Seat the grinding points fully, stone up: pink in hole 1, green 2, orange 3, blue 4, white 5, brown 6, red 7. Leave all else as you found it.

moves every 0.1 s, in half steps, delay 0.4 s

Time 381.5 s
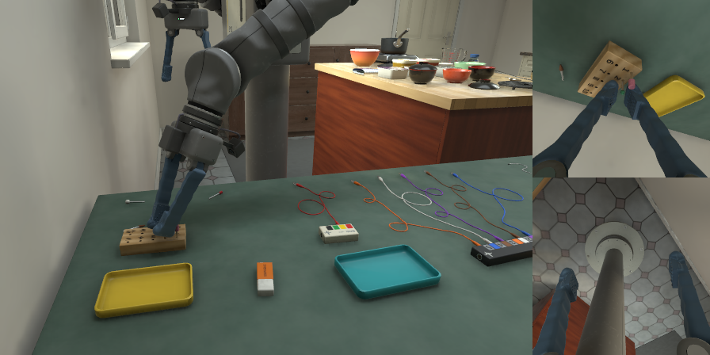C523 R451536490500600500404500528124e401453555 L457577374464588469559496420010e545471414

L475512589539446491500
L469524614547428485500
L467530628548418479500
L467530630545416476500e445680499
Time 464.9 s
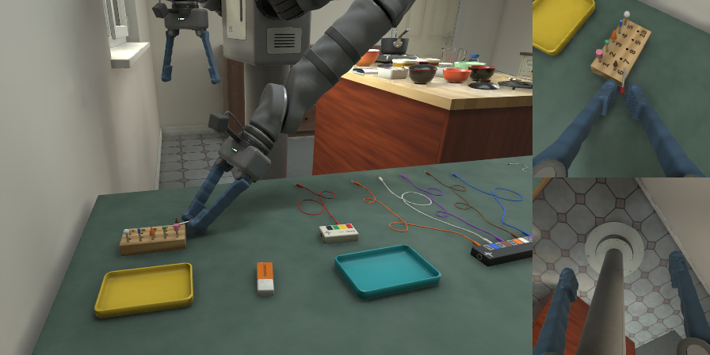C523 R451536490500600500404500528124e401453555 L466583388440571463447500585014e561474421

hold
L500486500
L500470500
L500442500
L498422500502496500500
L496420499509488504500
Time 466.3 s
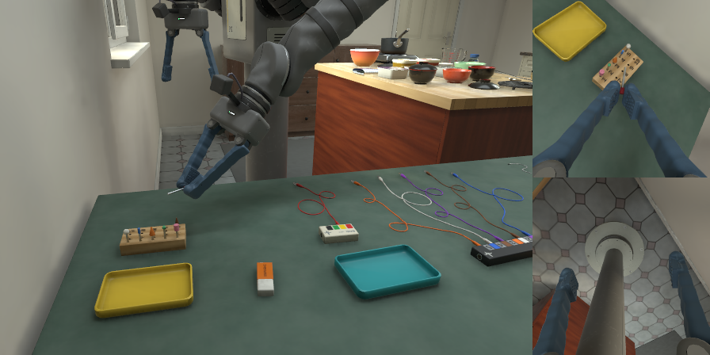C523 R451536490500600500404500528124e401453555 L465566387442572463430479568005e564463425

L490500491549432526500
L490500491549432526500
L490500491548432524500
L490500489548432524500
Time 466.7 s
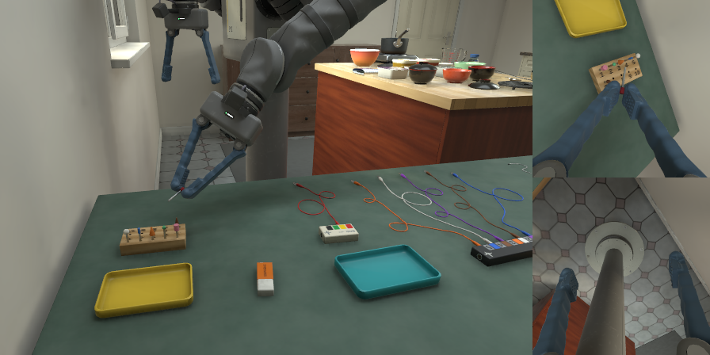C523 R451536490500600500404500528124e401453555 L463566386445575463417452528005e564465424

L490500491545430525500
L490500491545430525500
L490500491545428525500
L488500489545428525500
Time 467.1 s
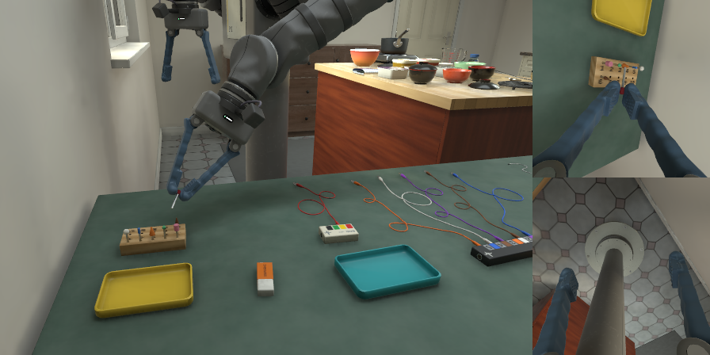C523 R451536490500600500404500528124e401453555 L462566384448577464424439479005e563469423

L488500489543428525500
L488500491543428527500
L490500491541428526500e491520494
L490500491541426526500
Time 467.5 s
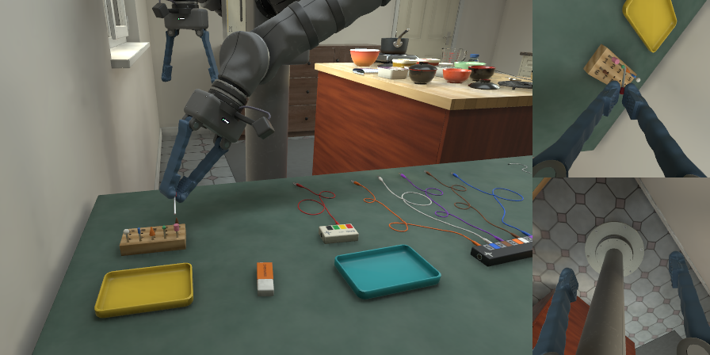C523 R451536490500600500404500528124e401453555 L460566383451580464451441436005e562471422

L490500491541426524500
L490500491541426524500
L488500491540426524500
L490500489538428523500
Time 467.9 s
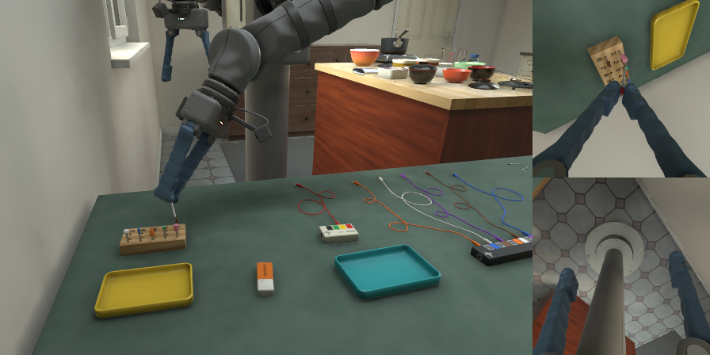C523 R451536490500600500404500528124e401453555 L458566381454581464492456411005e560474420

L490502491534432522500
L491508494528444519500
L495518495520458513500
L497526497513476507500
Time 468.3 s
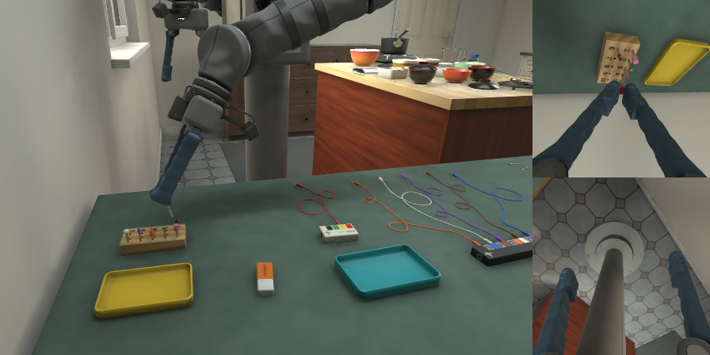C523 R451536490500600500404500528124e401453555 L456566379458584465536480409005e558476419

L498530500
L500522500
hold
hold
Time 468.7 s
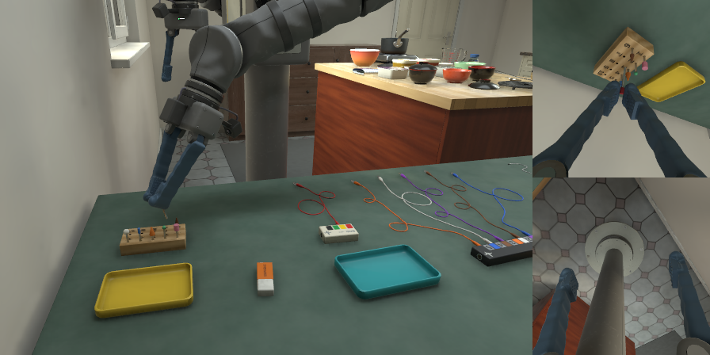C523 R451536490500600500404500528124e401453555 L455568378460585465564498423005e556478418

hold
hold
L500504500
L498510500
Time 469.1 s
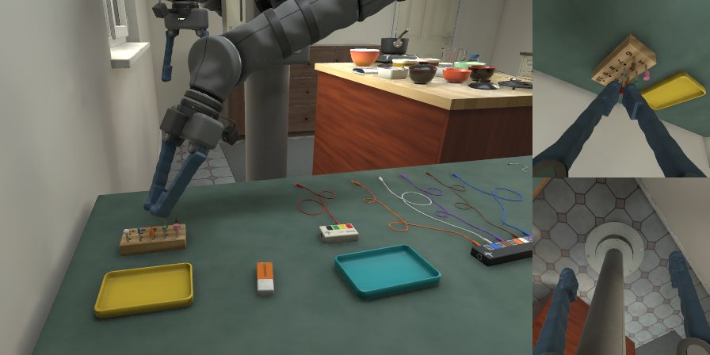C523 R451536490500600500404500528124e401453555 L455571378460585466566500425005e554479417

L498510500
L498508500
L498504500
L498504500
L496504499
L499502498498500501500
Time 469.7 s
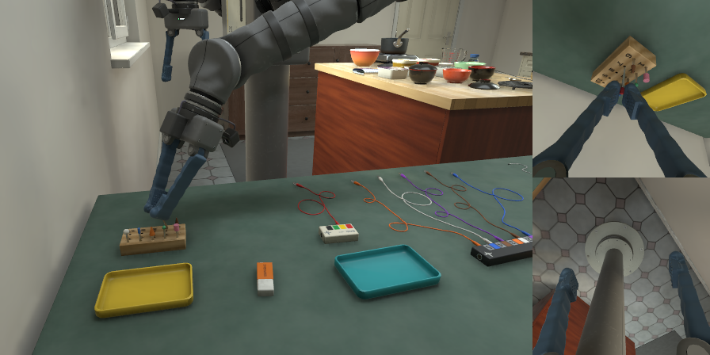C523 R451536490500600500404500528124e401453555 L455572378461585466566500425005e553479416

L500500498489500510500
L506500501483500519500
L507500506480500524500
L506500508480500524500
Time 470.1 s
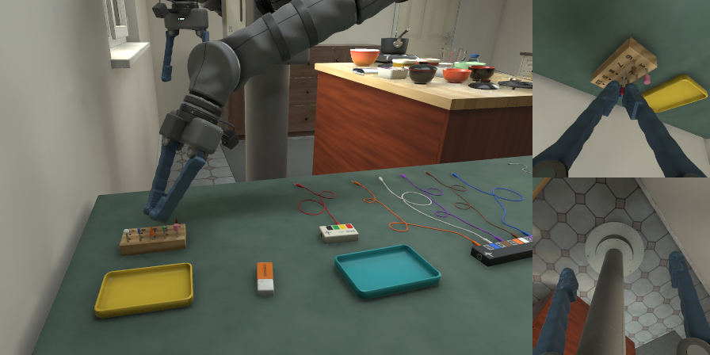C523 R451536490500600500404500528124e401453555 L454573378461585466566500425005e553480416

L504500509486500517500
hold
hold
hold
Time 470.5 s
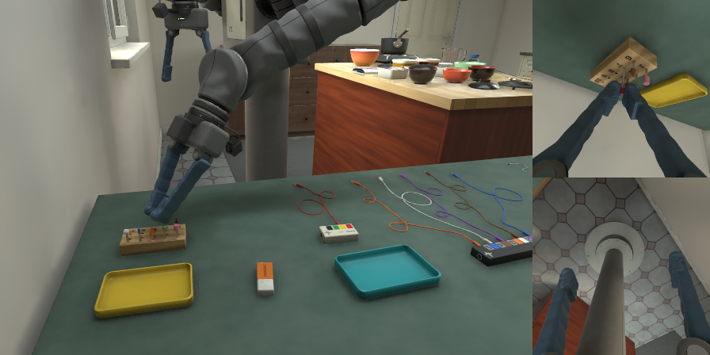C523 R451536490500600500404500528124e401453555 L455573378454579459566500425005e555479417

L500500500
hold
L500500500500500502500
L502502500499500504500
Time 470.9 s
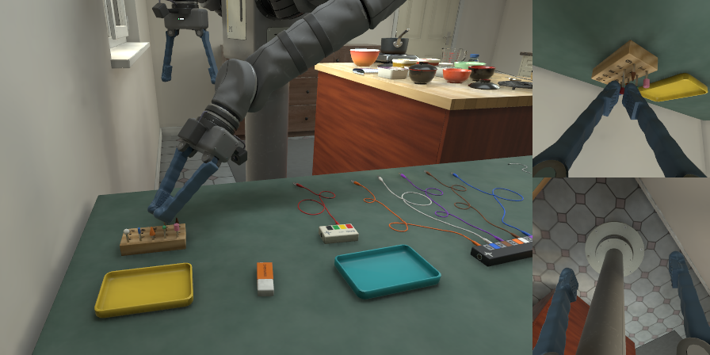C523 R451536490500600500404500528124e401453555 L455573379449573455566500425005e557478418

L502506500
L502510500
L500514500498500501500
L500514500
L500510500
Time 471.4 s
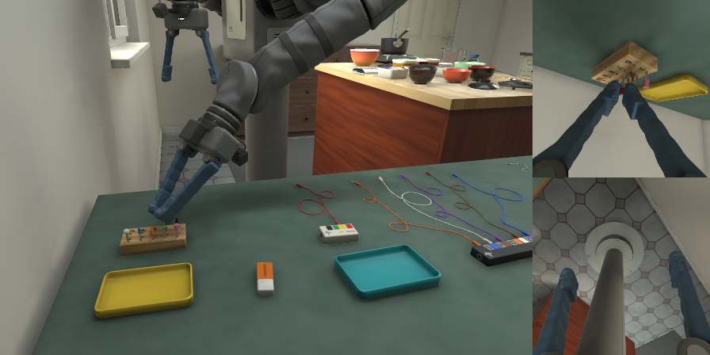C523 R451536490500600500404500528124e401453555 L456573379448572454566500425005e557478418

hold
L500502500500500500505
hold
hold
